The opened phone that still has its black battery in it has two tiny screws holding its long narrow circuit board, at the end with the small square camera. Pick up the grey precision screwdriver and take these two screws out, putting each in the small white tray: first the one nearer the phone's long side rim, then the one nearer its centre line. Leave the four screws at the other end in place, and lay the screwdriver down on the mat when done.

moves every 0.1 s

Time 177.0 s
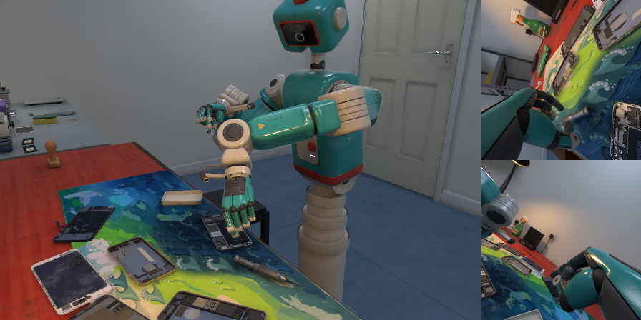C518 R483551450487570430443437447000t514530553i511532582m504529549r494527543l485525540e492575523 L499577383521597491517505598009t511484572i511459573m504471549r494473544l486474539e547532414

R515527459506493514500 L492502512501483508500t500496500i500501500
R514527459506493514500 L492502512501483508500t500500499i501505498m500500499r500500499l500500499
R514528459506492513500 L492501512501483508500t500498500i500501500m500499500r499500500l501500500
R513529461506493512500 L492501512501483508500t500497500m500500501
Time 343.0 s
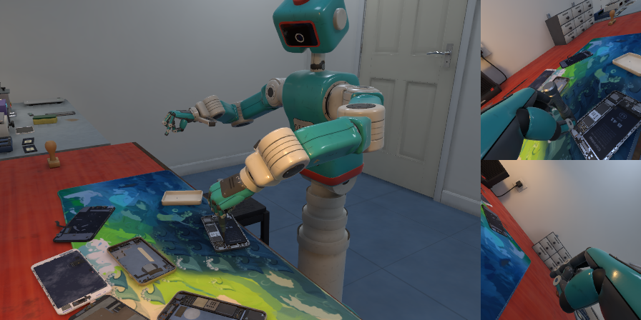C518 R449562496445574462439433458000t514529553i512532582m504529549r494527543l485525540e500563565 L492571392489587548598501520004t510478583i510458583m504471542r494473538l486473534e555539411

hold
hold
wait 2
L501498502
L501497502
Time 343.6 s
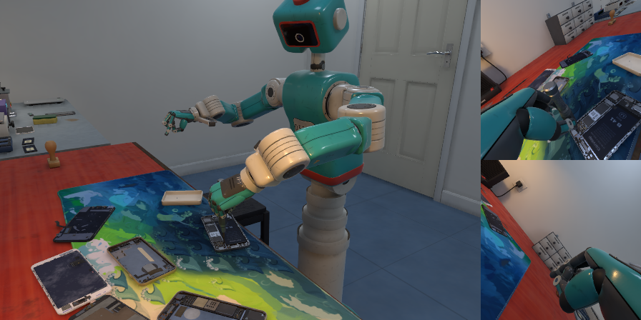C518 R449562496445574462439433458000t514529553i512532582m504529549r494527543l485525540e500563565 L492571392489587548598501520004t510478583i510459583m504471542r494473538l486473534e555539411

L502496501
L502496501
hold
hold
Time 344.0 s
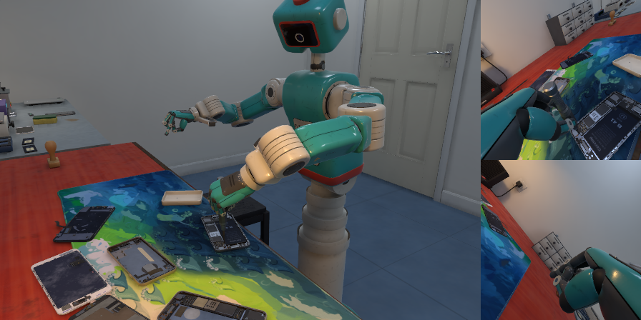C518 R449562496445574462439433458000t514529553i512532582m504529549r494527543l485525540e500563565 L492570392489587548598501520004t510478583i510459583m504471542r494473538l486473534e555538411

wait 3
L501499504
L501499505
hold
hold
